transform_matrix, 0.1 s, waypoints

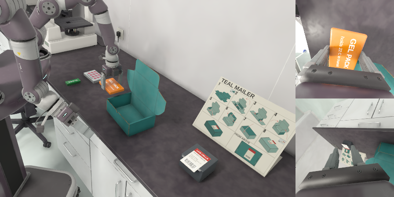R 438 -204 232, 77 -3 -64, -42 72 -55, 39. L 403 301 123, -1 0 -100, 73 68 -1, 90. Base. Camera 660 -811 838, -3 82 -57, 99 11 10
right matrix: -0.479 -0.425 0.768 0.438 -0.692 0.721 -0.033 -0.204 -0.540 -0.547 -0.640 0.232; gripper: 0.039
left matrix: -0.680 0.734 -0.009 0.403 0.734 0.680 0.000 0.301 0.006 -0.007 -1.000 0.123; gripper: 0.090
base: 0.000 0.000 0.000

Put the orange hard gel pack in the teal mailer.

right matrix: -0.478 -0.425 0.768 0.438 -0.692 0.721 -0.032 -0.204 -0.541 -0.547 -0.639 0.232
left matrix: -0.673 0.739 -0.004 0.505 0.739 0.673 -0.007 0.197 -0.002 -0.007 -1.000 0.121; gripper: 0.088
base: 0.000 0.000 -0.001
